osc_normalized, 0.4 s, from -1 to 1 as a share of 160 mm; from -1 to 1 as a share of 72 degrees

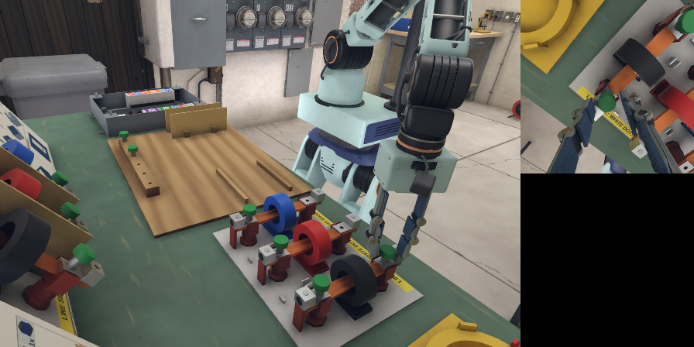R 352 466 102, 0 0 -100, 84 -54 0, 41. Base. Camera 816 727 491, -50 -72 -48, -83 55 5

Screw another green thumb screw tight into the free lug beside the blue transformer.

[0.039, -0.103, 0.294, 0.000, -0.001, 0.066, 0.40, 0.000, 0.000, 0.000]
